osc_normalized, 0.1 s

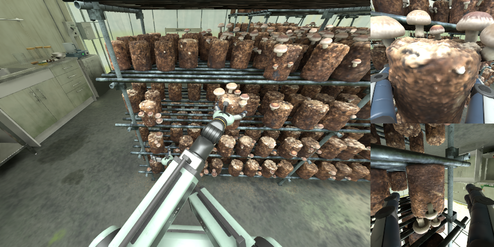R 656 224 607, 75 64 -17, -65 76 0, 126, tips 0 -76 146, 12 74 147, -12 74 146. L 584 -202 1067, 86 -51 -8, -51 -86 -1, 120, tips 0 70 146, 12 -67 148, -12 -67 147. Camera 47 3 1400, 78 3 -63, 4 -100 0

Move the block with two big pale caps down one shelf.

[0.000, 0.000, 0.000, 0.000, 0.000, 0.000, -0.99, 0.000, 0.000, 0.000, 0.000, 0.000, 0.000, 0.000, 0.000, 0.000, 0.027, 0.027, -0.036, 0.000, 0.000, 0.000, -0.67, 0.000, 0.000, 0.000, 0.000, 0.000, 0.000, 0.000, 0.000, 0.000]
